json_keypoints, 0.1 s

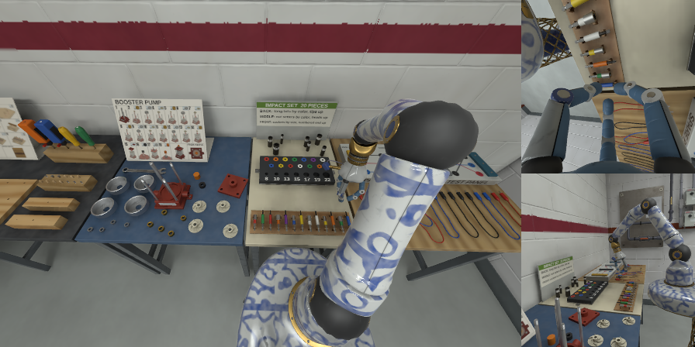R 405 -144 126, -30 2 -95, 68 -70 -23, 21, tips 0 -19 147, 16 9 146, -16 9 146. Base. Camera 16 153 727, 63 2 -78, 3 -100 0
{"arm": {"points": [440.9, -147.1, 241.0, 391.2, -130.1, 131.2, 419.2, -158.9, 121.8], "thumb": [0.0, -18.9, 146.8], "index": [15.8, 9.5, 146.1], "middle": [-15.9, 9.5, 146.1]}, "base": [0.0, 0.0, 0.000]}

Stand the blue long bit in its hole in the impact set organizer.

{"arm": {"points": [429.4, -173.6, 208.1, 381.2, -149.2, 99.0, 397.8, -186.5, 91.2], "thumb": [0.0, -18.9, 147.0], "index": [16.0, 9.6, 146.2], "middle": [-16.0, 9.7, 146.2]}, "base": [-0.2, -0.1, 0.000]}
